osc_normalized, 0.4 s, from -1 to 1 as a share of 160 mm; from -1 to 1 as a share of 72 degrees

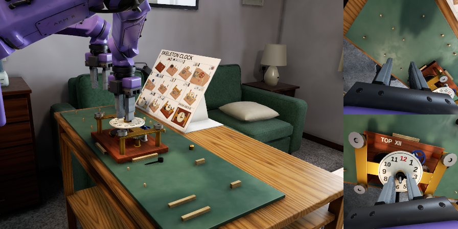R 454 -20 905, 0 0 -100, 38 -93 0, 28. L 469 242 947, 0 0 -100, 58 -82 0, 40. Base. Camera 109 -820 1179, 52 80 -30, 84 -54 3

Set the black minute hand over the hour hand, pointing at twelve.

[0.003, -0.019, 0.126, -0.001, 0.000, 0.014, 0.40, 0.000, 0.000, 0.000, 0.000, 0.000, 0.000, 0.14, 0.000, 0.000, 0.000]
